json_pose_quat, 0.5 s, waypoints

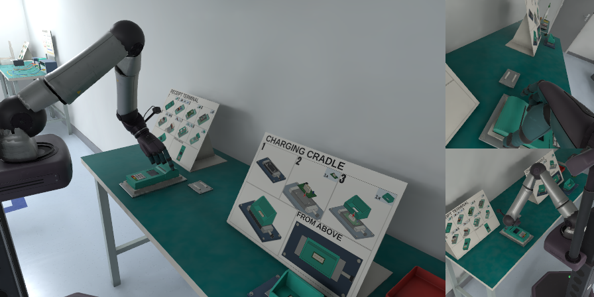R 488 109 69, 34 4 -94, 12 -99 0, 62, tips 15 -6 124, 16 99 125, 7 45 69, -10 41 60, -22 40 55. Base. Camera 93 -976 583, 48 80 -37, 86 -51 0
{"arm": {"position": [0.488, 0.109, 0.069], "rotation": [0.012, -0.983, -0.058, -0.175], "gripper": 0.062, "thumb": [0.015, -0.006, 0.124], "index": [0.016, 0.099, 0.125], "middle": [0.007, 0.045, 0.069], "ring": [-0.010, 0.041, 0.060], "little": [-0.022, 0.040, 0.055]}, "base": [0.000, 0.000, 0.000]}

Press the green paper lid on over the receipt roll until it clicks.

{"arm": {"position": [0.405, 0.087, 0.161], "rotation": [0.051, -0.957, -0.055, -0.280], "index": [0.016, 0.098, 0.125], "middle": [0.007, 0.043, 0.075], "ring": [-0.010, 0.041, 0.065], "little": [-0.022, 0.040, 0.059]}}
